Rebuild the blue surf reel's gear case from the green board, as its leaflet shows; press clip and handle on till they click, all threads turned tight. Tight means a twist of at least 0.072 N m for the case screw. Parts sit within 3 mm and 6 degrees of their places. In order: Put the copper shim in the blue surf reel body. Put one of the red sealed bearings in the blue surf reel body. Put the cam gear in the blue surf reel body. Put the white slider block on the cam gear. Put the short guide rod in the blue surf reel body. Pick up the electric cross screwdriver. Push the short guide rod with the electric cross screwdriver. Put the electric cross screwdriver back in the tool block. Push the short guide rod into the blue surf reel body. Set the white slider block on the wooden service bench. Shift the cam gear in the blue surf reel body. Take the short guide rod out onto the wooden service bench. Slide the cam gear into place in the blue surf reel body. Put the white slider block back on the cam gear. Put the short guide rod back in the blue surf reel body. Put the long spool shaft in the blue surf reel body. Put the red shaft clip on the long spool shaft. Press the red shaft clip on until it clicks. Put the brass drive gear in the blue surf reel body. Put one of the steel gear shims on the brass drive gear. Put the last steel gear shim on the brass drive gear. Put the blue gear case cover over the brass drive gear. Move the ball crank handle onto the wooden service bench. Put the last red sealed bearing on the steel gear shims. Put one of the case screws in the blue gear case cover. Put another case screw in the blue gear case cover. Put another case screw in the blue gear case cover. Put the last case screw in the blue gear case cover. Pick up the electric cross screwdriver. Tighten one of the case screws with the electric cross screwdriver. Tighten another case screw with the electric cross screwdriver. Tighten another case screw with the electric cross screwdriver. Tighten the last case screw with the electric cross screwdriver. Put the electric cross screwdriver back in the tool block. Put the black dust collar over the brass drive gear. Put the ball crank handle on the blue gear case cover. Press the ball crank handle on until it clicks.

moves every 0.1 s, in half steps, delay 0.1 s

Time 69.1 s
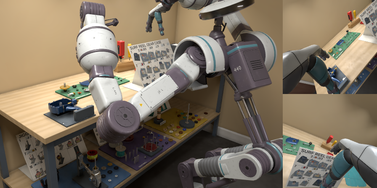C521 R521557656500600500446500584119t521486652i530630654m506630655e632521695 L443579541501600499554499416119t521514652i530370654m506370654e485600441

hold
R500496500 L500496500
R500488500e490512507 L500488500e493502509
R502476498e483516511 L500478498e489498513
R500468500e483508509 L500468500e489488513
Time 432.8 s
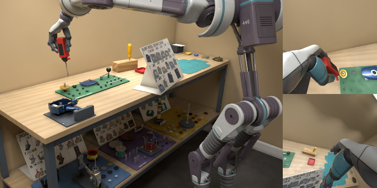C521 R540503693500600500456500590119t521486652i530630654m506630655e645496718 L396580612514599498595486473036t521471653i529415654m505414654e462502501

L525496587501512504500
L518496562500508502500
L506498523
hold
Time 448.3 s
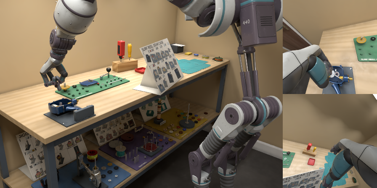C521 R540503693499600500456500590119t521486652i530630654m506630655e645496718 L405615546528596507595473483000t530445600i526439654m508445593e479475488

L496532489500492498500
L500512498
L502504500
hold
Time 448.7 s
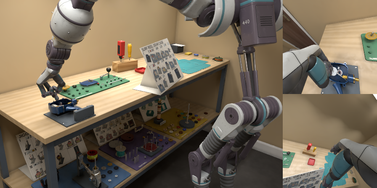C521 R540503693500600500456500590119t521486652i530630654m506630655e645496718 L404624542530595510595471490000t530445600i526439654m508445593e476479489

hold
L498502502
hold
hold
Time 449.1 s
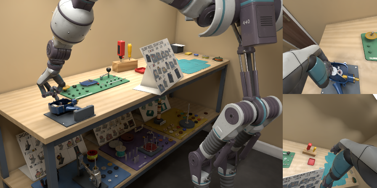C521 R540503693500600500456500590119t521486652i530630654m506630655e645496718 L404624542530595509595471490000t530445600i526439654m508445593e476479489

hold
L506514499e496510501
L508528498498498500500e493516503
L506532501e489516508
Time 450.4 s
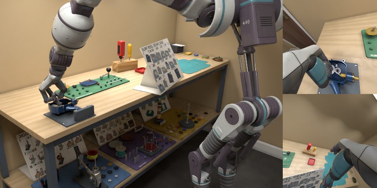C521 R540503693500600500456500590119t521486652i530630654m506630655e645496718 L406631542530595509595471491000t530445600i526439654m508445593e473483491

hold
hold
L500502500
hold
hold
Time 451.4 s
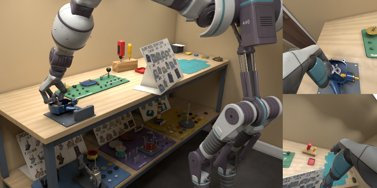C521 R540503693500600500456500590119t521486652i530630654m506630655e645496718 L406632542530595509595471491000t530445600i526440654m508445593e473484491

L500502500
hold
L500500500
hold
hold
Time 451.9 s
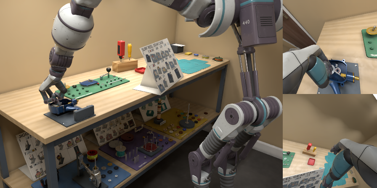C521 R540503693500600500456500590119t521486652i530630654m506630655e645496718 L406632542530595509595471491000t530445600i526440654m508445593e473484491

hold
hold
hold
L502500498
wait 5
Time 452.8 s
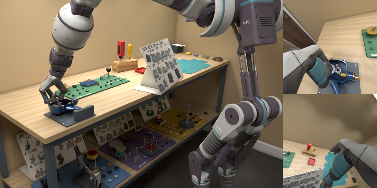C521 R540503693500600500456500590119t521486652i530630654m506630655e645496718 L406632541530595509595471491000t530445600i526440654m508445593e473483491

hold
L502500502
hold
hold
hold
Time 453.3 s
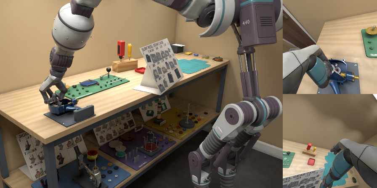C521 R540503693500600500456500590119t521486652i530630654m506630655e645496718 L406632542530595509595471491000t530445600i526440654m508445593e473483491

L502500500
L502500502
hold
hold
L502500500
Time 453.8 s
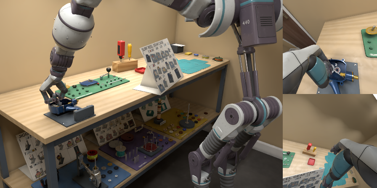C521 R540503693500600500456500590119t521486652i530630654m506630655e645496718 L406632542530595509595471491000t530445600i526440654m508445593e473483491

hold
L502500502
hold
hold
hold
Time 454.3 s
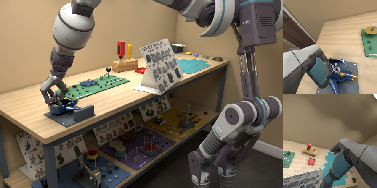C521 R540503693500600500456500590119t521486652i530630654m506630655e645496718 L407632542530595509595471491000t530445600i526440654m508445593e473483491

L502500500
hold
L502500502
hold
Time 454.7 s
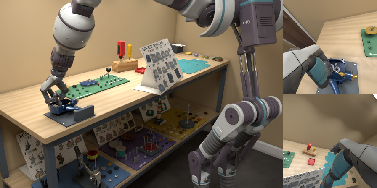C521 R540503693500600500456500590119t521486652i530630654m506630655e645496718 L407632542529595509595471491000t530445600i526440654m508445593e473483491

hold
L502500502
hold
Li500502499
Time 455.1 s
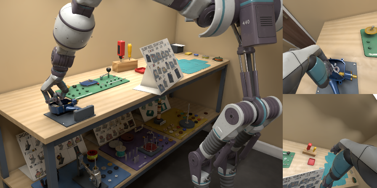C521 R540503693500600500456500590119t521486652i530630654m506630655e645496718 L407632542530595509595471491000t530445600i526439654m508445593e473483491

L502502500
hold
L500500500i499500500
Li499499500
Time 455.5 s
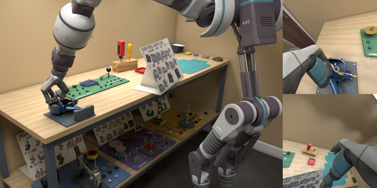C521 R540503693500600500456500590119t521486652i530630654m506630655e645496718 L407632542529595509595471491000t530445600i526440654m508445593e473483491

Li499500500
hold
Li499499500
Li500501500
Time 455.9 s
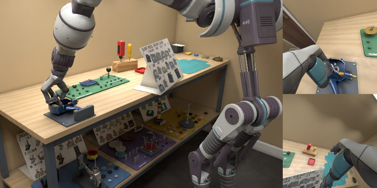C521 R540503693500600500456500590119t521486652i530630654m506630655e645496718 L408631542530595509595471491000t530445600i526440654m508445593e473483491

hold
Li499500500
L496500499i500503499
L494502499
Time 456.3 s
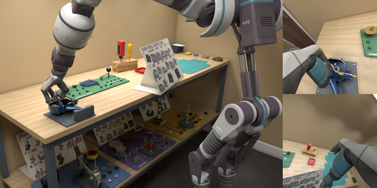C521 R540503693500600500456500590119t521486652i530630654m506630655e645496718 L407632542530595509595471491000t530445600i526440654m508445593e473483491

L492502500
L494500499i500501500
L496500501
L498500500i500501500
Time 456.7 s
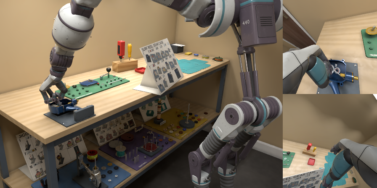C521 R540503693500600500456500590119t521486652i530630654m506630655e645496718 L406632542530595509595471491000t530445600i526440654m508445593e473483491

L498500500
hold
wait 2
L500502500
hold
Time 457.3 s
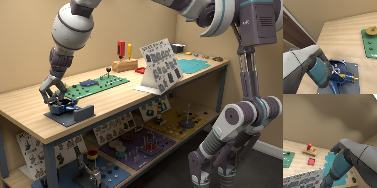C521 R540503693500600500456500590119t521486652i530630654m506630655e645496718 L406632542530595509595471491000t530445600i526441653m508445593e473484491

hold
hold
L500498498
L498494498
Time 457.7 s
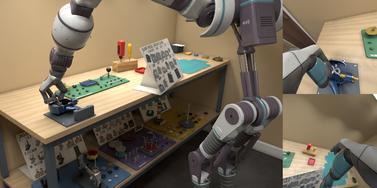C521 R540503693500600500456500590119t521486652i530630654m506630655e645496718 L406632542530595509595471491000t530445600i526441653m508445593e473484491

L499494496505500507500
L501496496511500514500
L505496495515500515500
L505498495513500514500e531524447
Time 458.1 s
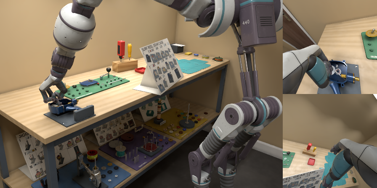C521 R540503693500600500456500590119t521486652i530630654m506630655e645496718 L405631542523596513597478490000t530445600i526441653m508445593e474482490

L506500497510500512500e532534443
L504502497510500512500e534538443
L502500498510498512500
L504502497510498512500e538546444
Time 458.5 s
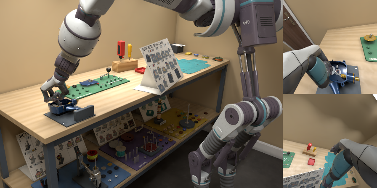C521 R540503693499600500456500590119t521486652i530630654m506630655e645496718 L405631541514597522599489488000t530445600i526441653m508445593e481489478

L504502497511500514500
L503502495511500514500e541554447
L503502495510498512500
L503502495513498514500
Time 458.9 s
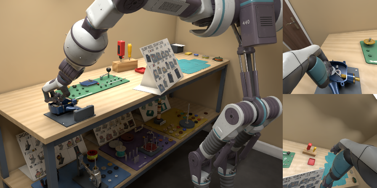C521 R540503693499600500456500590119t521486652i530630654m506630655e645496718 L406631541504596529599499488000t530445600i526441653m508445593e489499466

L504502497513500516500e557572446
L506504497513500516500
L504506497510500512500e543558467
L502506500
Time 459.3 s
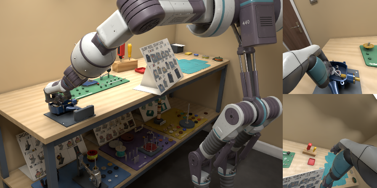C521 R540503693500600500456500590119t521486652i530630654m506630655e645497718 L406631541494592538599511489000t530445600i526441653m508445593e500514456

L500506500
L498504500
hold
hold
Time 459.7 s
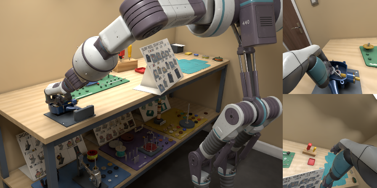C521 R540503693500600500456500590119t521486652i530630654m506630655e645497718 L406632541492592539599513489000t530445600i526441653m508445593e503518454

hold
L500502500
hold
Li500501500
hold
Li500499500
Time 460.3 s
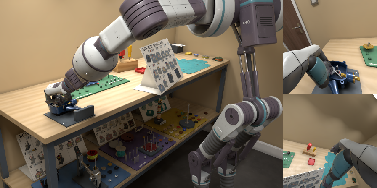C521 R540503693500600500456500590119t521486652i530630654m506630655e645497718 L406632541492592539599513490000t530445600i526441653m508445593e503518454

hold
L496502501
L495502505500498500500
hold
L498502502i500498501
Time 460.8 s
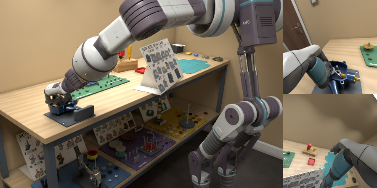C521 R540503693500600500456500590119t521486652i530630654m506630655e645497718 L405632542492592539599513490000t530446600i526441653m508445593e502518455

hold
Li499498501
hold
hold
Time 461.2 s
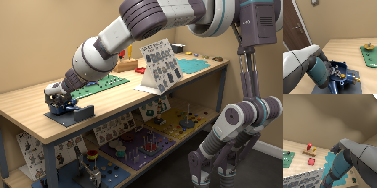C521 R540503693500600500456500590119t521486652i530630654m506630655e645497718 L405632542492592539599513490000t530446600i526440654m508445593e502518455

L500502500i500499500
L500500500i500501500
Li500499500
L502500502i499498501
Li500499500
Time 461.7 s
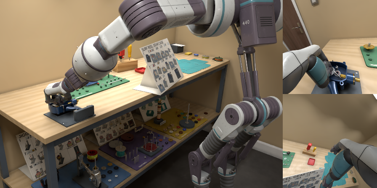C521 R540503693500600500456500590119t521486652i530630654m506630655e645497718 L405632542492592539599513490000t530445600i526441653m508445593e502518455

Li499498501
Li500501500
Li500502500
hold
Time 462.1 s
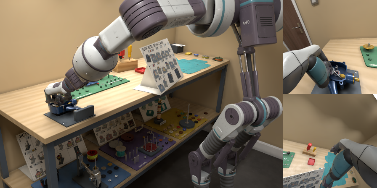C521 R540503693500600500456500590119t521486652i530630654m506630655e645497718 L406632542492592539599513490000t530445600i526439654m508445593e502518455

Li500501500
Li500502500
L500502500
Li500501500
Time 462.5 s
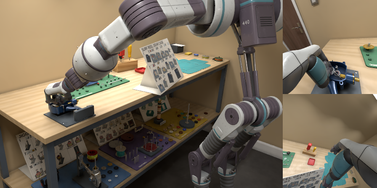C521 R540503693500600500456500590119t521486652i530630654m506630655e645497718 L405632542492592539599513490000t530445600i526440654m508445593e502518455

Li500502499
L502502500
hold
Li500501500
Li500502500
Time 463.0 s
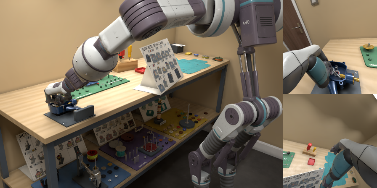C521 R540503693500600500456500590119t521486652i530630654m506630655e645497718 L405632542492592539599513490000t530445600i526440653m508445593e502518455

hold
Li500501500
hold
L500504500
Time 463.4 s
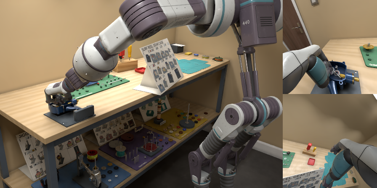C521 R540503693500600500456500590119t521486652i530630654m506630655e645497718 L406632542492592539599513490000t530445600i526440654m508445593e502518455

hold
L500502500
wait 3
L502502502
hold
hold
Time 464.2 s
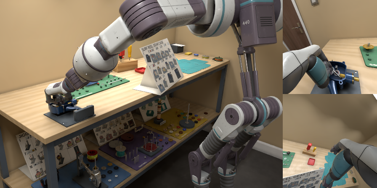C521 R540503693500600500456500590119t521486652i530630654m506630655e645497718 L406632542492592539599513490000t530445600i526440654m508445593e502518454

hold
hold
L502502502
hold
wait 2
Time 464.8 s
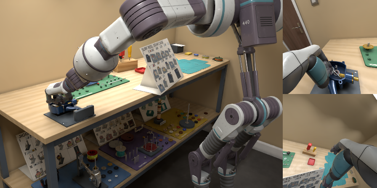C521 R540503693500600500456500590119t521486652i530630654m506630655e645497718 L406632543492592539599513490000t530445600i526440654m508445593e503518454

hold
L502504502
hold
Li500502499
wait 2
L500502500
L498500500
hold
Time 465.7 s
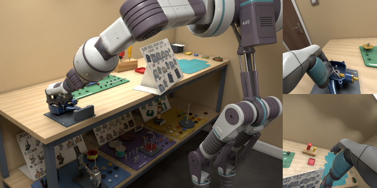C521 R540503693500600500456500590119t521486652i530630654m506630655e645497718 L406632543492592539599513490000t530446600i526440654m508445593e503519454

L500498500i500501500
hold
hold
hold
